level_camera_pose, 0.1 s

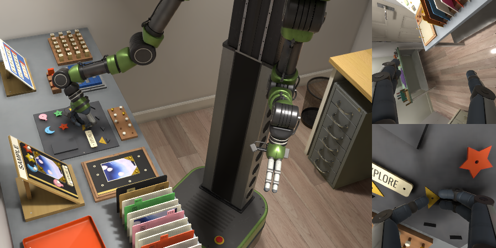R -323 1440 1508, 7 100 -4, -86 8 51, 16, tips 0 -18 129, 12 16 130, -12 16 130. L 352 1174 997, -16 65 -74, 13 76 64, 126, tips 0 75 145, 12 -74 147, -12 -74 147. Base. Camera 1434, 5 68 73, 100 -8 0
R419860627507600496414508551016t500500500i500500500m500500500 L588793499484565426513576564126t500500500i500500500m500500500 B500500500

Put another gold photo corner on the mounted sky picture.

R419861627508600495414509551016t500502500i500499502m500499502
